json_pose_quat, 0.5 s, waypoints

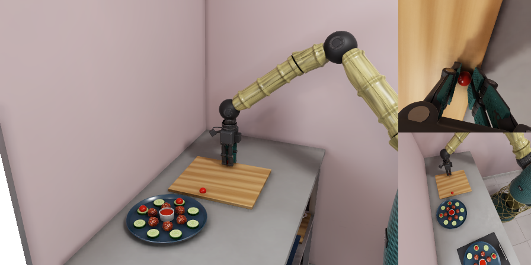R 787 -458 837, -1 0 -100, -10 -99 0, 24. Base. Camera 384 1049 1659, 31 -86 -41, -94 -33 -1
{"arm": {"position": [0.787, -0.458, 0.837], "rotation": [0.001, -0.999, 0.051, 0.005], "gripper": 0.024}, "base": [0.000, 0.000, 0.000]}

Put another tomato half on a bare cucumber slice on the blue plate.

{"arm": {"position": [0.792, -0.413, 0.877], "rotation": [0.001, -0.999, 0.049, 0.004], "gripper": 0.022}}
